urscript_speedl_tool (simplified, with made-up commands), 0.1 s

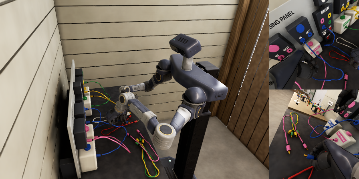R -53 942 1124, 14 99 -9, -30 -4 -95, 8, tips 14 34 124, 24 58 126, 6 57 125, -10 42 56, -22 42 51. L -107 786 929, 17 96 21, 98 -17 -1, 0, tips 15 -42 124, 24 -50 125, 6 -51 125, -10 -42 61, -21 -40 55. Base. Camera 1014, 1 51 86, 100 -2 0

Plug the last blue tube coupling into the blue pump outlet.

right: speedl(in_tool([0.130, -0.044, -0.024, -0.01, 0.01, 0.04]), a=5)
right: rq_move(255)
right: set_thumb([0.000, 0.000, 0.000])
right: set_index([0.000, 0.000, 0.000])
right: set_middle([0.000, 0.000, 0.000])
right: set_ring([0.000, 0.000, 0.000])
right: set_little([0.000, 0.000, 0.000])
left: speedl(in_tool([0.000, 0.000, 0.000, 0.00, 0.00, 0.00]), a=5)
left: rq_move(253)
left: set_thumb([0.000, 0.000, 0.000])
left: set_index([0.000, 0.000, 0.000])
left: set_middle([0.000, 0.000, 0.000])
left: set_ring([0.000, 0.000, 0.000])
left: set_little([0.000, 0.000, 0.000])
set_base([0.000, 0.000, 0.00])
